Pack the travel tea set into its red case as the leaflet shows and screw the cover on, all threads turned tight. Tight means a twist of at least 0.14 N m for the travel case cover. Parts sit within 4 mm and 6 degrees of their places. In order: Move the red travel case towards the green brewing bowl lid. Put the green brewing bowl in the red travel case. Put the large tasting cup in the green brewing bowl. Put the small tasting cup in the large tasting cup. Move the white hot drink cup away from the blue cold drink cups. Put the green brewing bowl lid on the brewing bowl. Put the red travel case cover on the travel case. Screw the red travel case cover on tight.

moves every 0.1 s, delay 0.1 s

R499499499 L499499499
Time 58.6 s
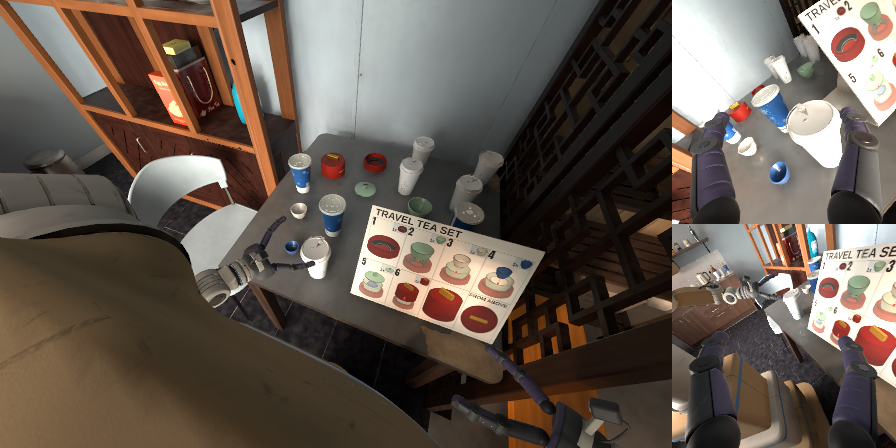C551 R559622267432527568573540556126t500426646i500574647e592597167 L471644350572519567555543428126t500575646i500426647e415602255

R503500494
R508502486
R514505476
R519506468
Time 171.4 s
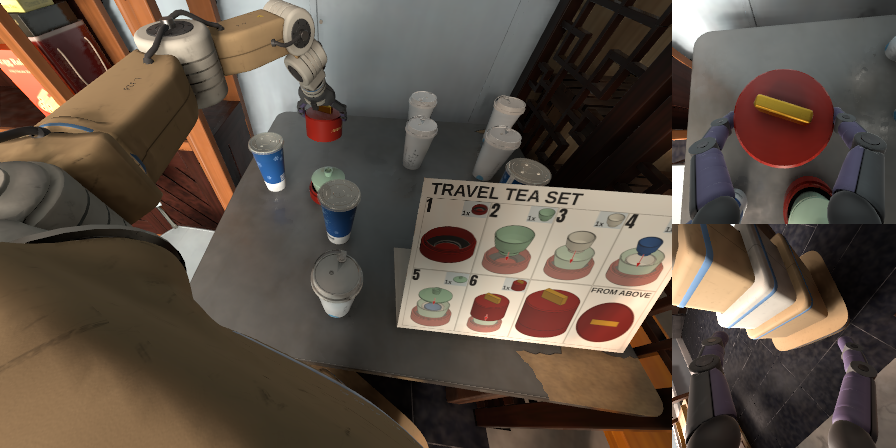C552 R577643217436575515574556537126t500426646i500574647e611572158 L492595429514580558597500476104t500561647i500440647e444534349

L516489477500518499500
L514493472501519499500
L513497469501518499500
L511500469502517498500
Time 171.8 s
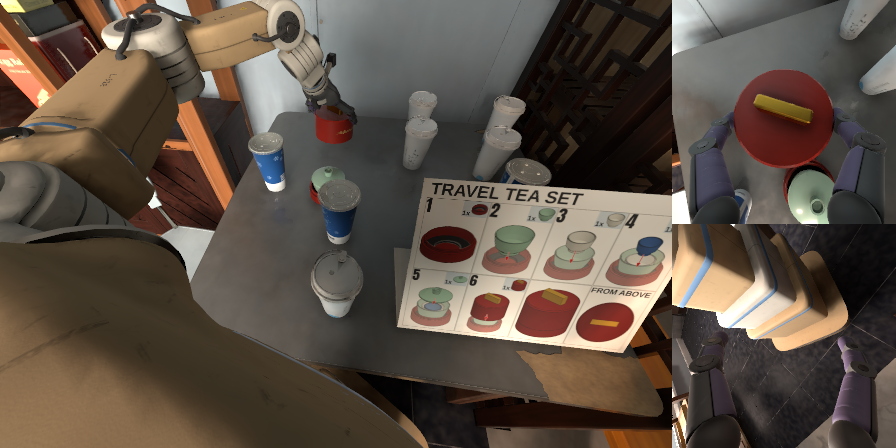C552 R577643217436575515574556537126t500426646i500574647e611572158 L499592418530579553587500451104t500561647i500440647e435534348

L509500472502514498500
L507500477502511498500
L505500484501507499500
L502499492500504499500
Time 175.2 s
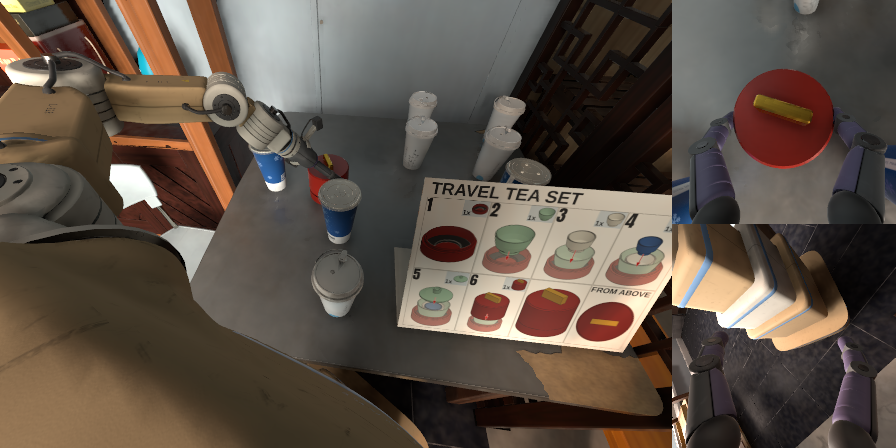C552 R577643217436575515574556537126t500426646i500574647e612572158 L493611386552576538559500419104t500561647i500440647e407542339

hold
L499502499t500472500i500543497
Lt500490501i500515502
Lt500501500i500499500
Lt500503500i500497500
Lt500505500i500495500
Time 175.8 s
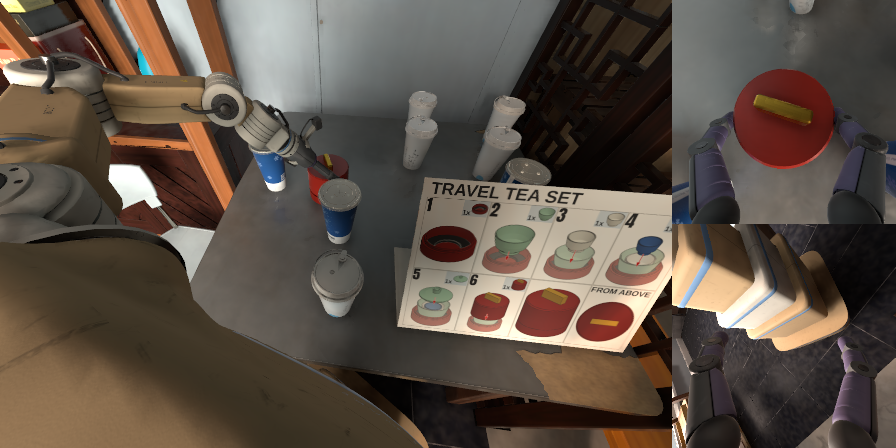C552 R577643217436575515574556537126t500426646i500574647e612572158 L493611386552576537558500419110t500563646i500437647e407543339

Lt500509500i500492500
Lt500506500i500494500
Li500498500
L500498499499500501500t500499500
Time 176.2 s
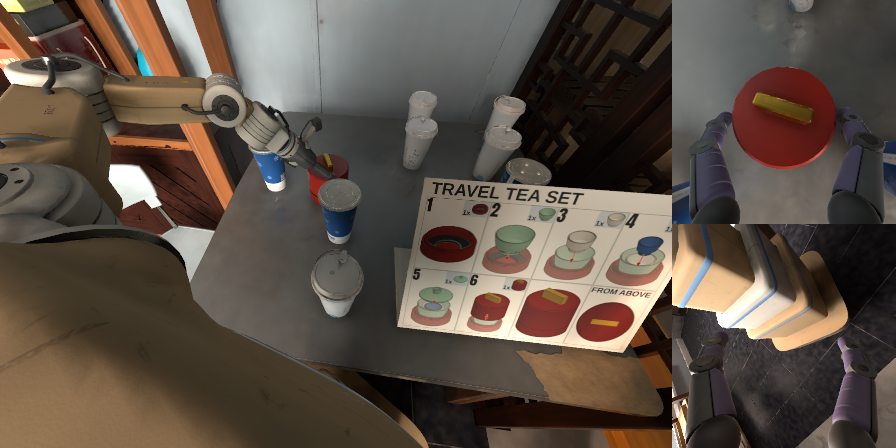C552 R577642217436575515574556537126t500426646i500574647e612572158 L493612386552577537558500419124t500571646i500430647e407543339

L501498500497500505500
L501497500494501509500
L502497500491500512500
L502497500490500514500
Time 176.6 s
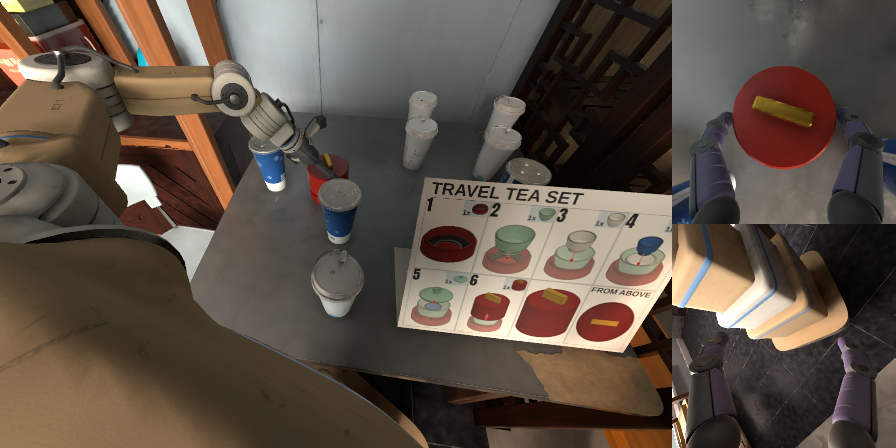C552 R577643217436575515574556537126t500426646i500574647e612572158 L493612386544585530558499418122t500570646i500431647e414541343

L502497501490500515500
L501497500490500515500
L502497500490500515500e547482511
L502497500490500515500
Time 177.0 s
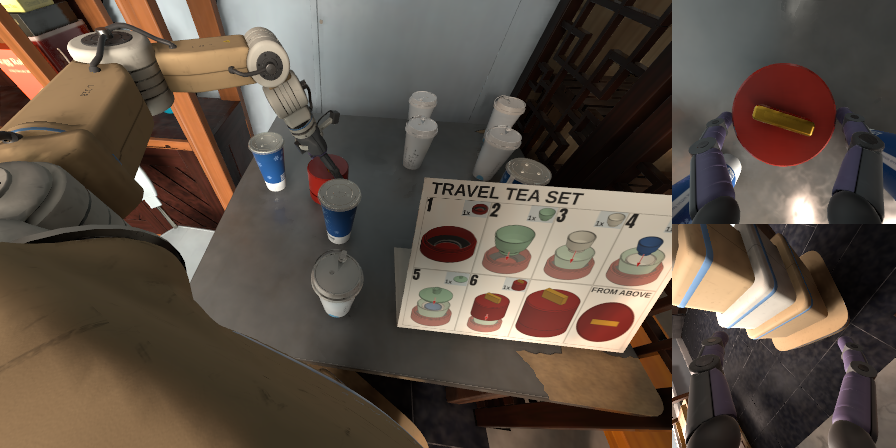C552 R577643217436575515574556537126t500426646i500574647e611572158 L493612386525595517558499418122t500570646i500431647e430535348

L502497501491500515500e554480504
L501498500491500515500
L501497501492499513500e557489496
L501498499492496510500e553490492
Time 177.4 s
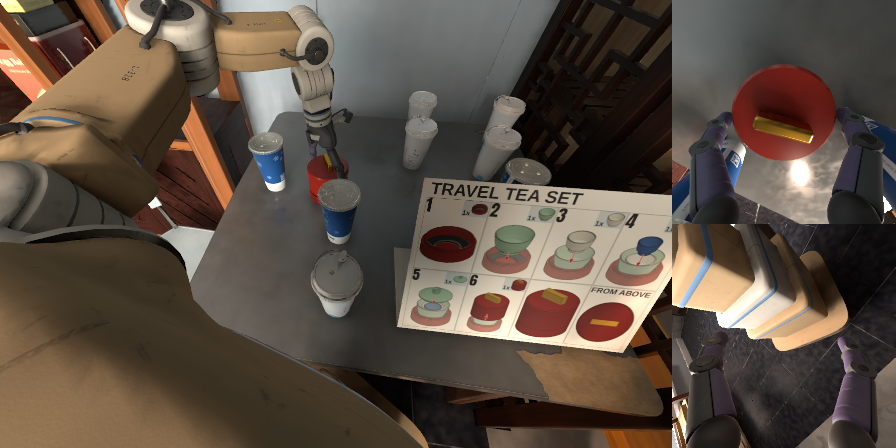C552 R577643217436575515574556537126t500426646i500574647e611572158 L493611386505600503558499419122t500570646i500431647e452529348

L501497500496479506500e534489493
L500497500499460503500
L498499499500449501500e506501499
L498500499500447500500
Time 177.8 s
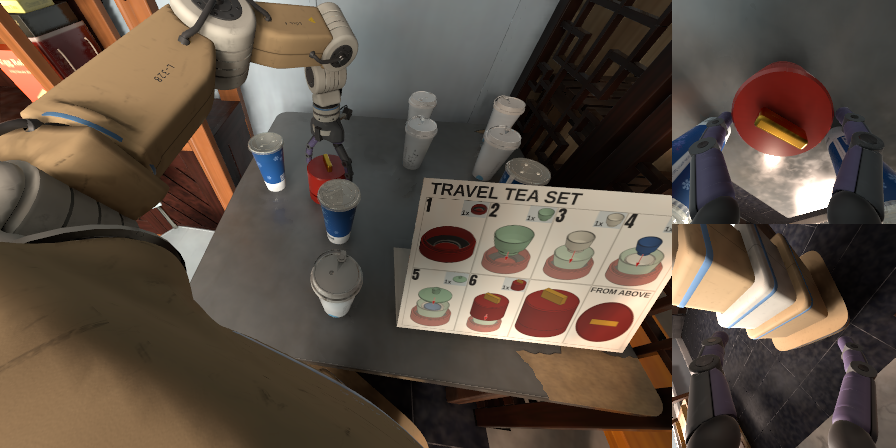C552 R577643217436575515574556537126t500426646i500574647e611572158 L494611386500600499589500455122t500570646i500431647e460526347

L498499499501448500500
L499499499501448500500e501501500
L499499499500448500500
L499498498500448500500e504501499
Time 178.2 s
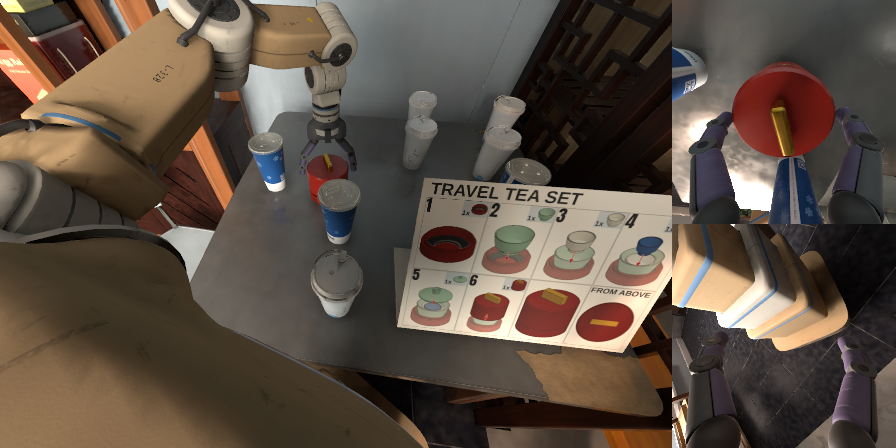C552 R577643217436575515574556537126t500426646i500574647e611572158 L494611387500600500595500530122t500570646i500431647e460527347

L498500498500448500500
L499499499500449500500e504500499
L499499499500449500500
L499498499500449500500e504500499
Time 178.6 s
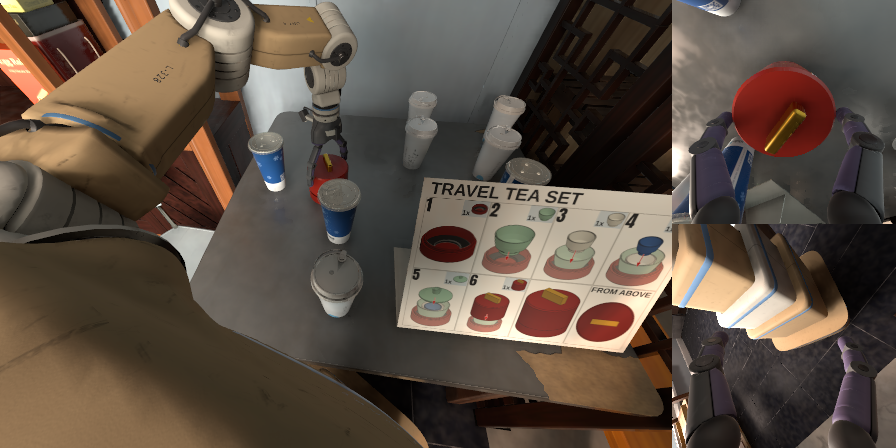C552 R577643217436575515574556537126t500426646i500574647e611572158 L494610387500600500549500587122t500570646i500431647e460527347

L498499498500448500500
L499498498500448500500e503499499
L498499499500448500500
L499499499500448500500e504499499
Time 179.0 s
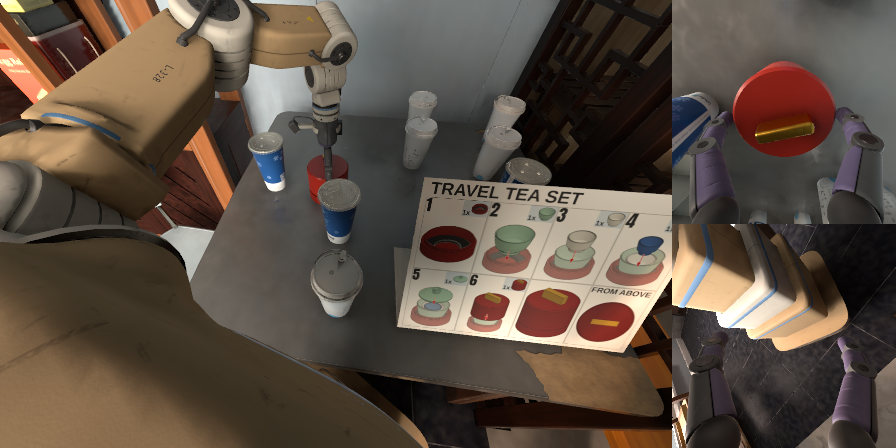C552 R577642217436575515574556537126t500426646i500574647e611572158 L494610387500600500475500597122t500570646i500431647e459527347

L498500498500448500500
L499499498500448500500e504502499
L498499499500448500500e504502499
L499498499500448500500e504500499
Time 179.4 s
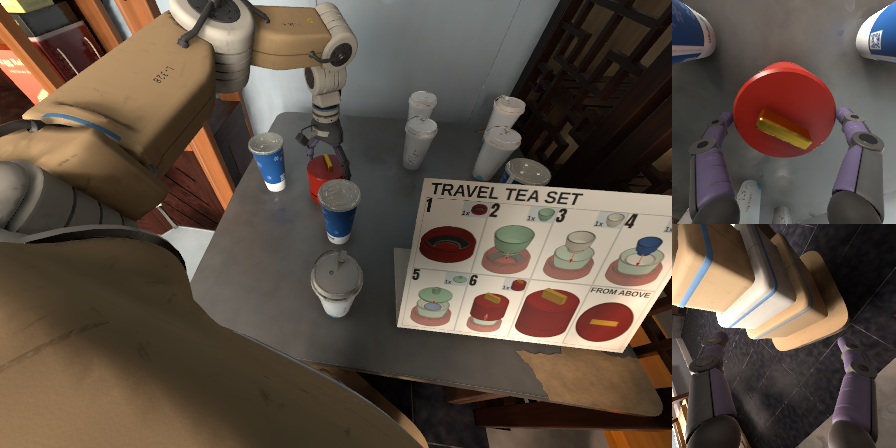C552 R577643217436575515574556537126t500426646i500574647e611572158 L494611386500600500415500553122t500570646i500431647e460528347

L499499499500447500500e504500499
L499499499500448500500
L499499499500448500500e503501500
L498499499500448500500
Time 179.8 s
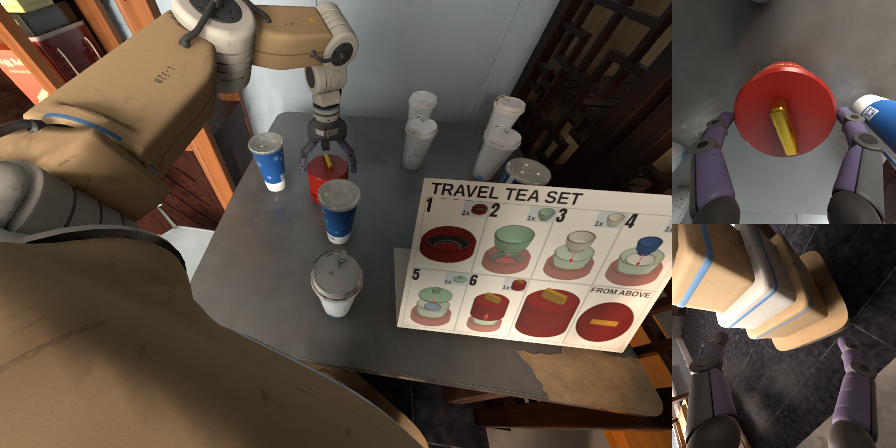C552 R577643217436575515574556537126t500426646i500574647e611572158 L494611387500600500402500479122t500570646i500431647e460528347

L499498498500448500500e502500500
L498499498500448500500
L499499499501448500500e502498499
L499499499500451500500
